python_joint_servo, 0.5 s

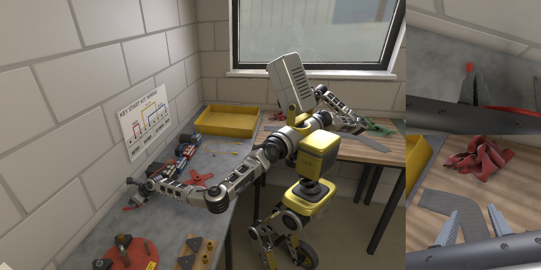R joints -45 58 79 132 -109 95 -151, 298 -500 172, 55 -23 -80, -40 -92 0, 50. L joints -38 78 38 77 -116 42 23, 417 724 61, 59 43 -68, 58 -81 0, 3. Torso joints 368. Base. Camera -449 895 839, 71 -51 -49, -61 -79 -8
right.servo_j([-0.778, 1.017, 1.379, 2.305, -1.896, 1.664, -2.635])
right.gripper.move(0.050)
left.servo_j([-0.658, 1.360, 0.655, 1.336, -2.019, 0.741, 0.395])
left.gripper.move(0.003)
torso.move(0.368)
base.move(0.000, 0.000, 0.000)

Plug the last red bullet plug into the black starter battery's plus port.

left.servo_j([-0.659, 1.353, 0.670, 1.347, -2.028, 0.755, 0.395])
left.gripper.move(0.036)
